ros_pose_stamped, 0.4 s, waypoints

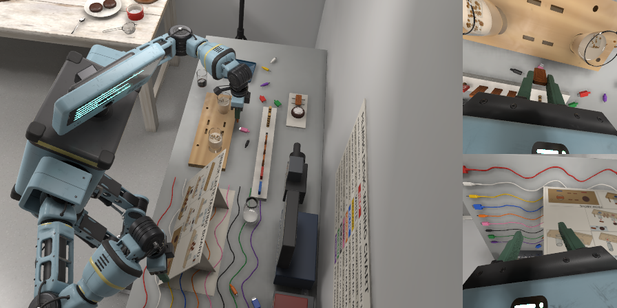R 390 -366 235, 13 2 -99, -25 97 -1, 72. L 506 368 117, 0 0 -100, 0 100 0, 26. Base. Camera 629 -853 1492, -7 59 -80, 99 15 2
right_pose: {position: {x: 0.3898, y: -0.3656, z: 0.2352}, orientation: {x: -0.128, y: 0.990, z: 0.003, w: 0.066}}
right_gripper: {position: 0.0720}
left_pose: {position: {x: 0.5062, y: 0.3676, z: 0.1170}, orientation: {x: -0.002, y: 1.000, z: 0.001, w: 0.002}}
left_gripper: {position: 0.0262}
base: {forward: 0.0000, left: 0.0000, turn_left: 0.000}

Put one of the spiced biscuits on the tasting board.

right_pose: {position: {x: 0.3899, y: -0.3656, z: 0.2354}, orientation: {x: -0.128, y: 0.990, z: 0.003, w: 0.066}}
left_pose: {position: {x: 0.4503, y: 0.3749, z: 0.0847}, orientation: {x: 0.003, y: 1.000, z: -0.001, w: -0.001}}
left_gripper: {position: 0.0248}
base: {forward: 0.0000, left: 0.0001, turn_left: 0.000}
